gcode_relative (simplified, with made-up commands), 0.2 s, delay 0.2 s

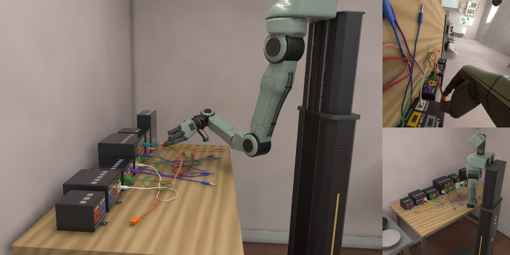R 485 -305 140, 89 -10 -45, 18 97 15, 4, tips 18 40 148, 22 73 150, 8 54 76, -13 52 68. Base. Camera 646 1164 525, -18 -96 -20, -98 18 1

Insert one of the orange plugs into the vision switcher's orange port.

G91 G1 X19.1 Y-25.7 Z-9.3 A-0.6 B0.2 C-1.6 S0.0
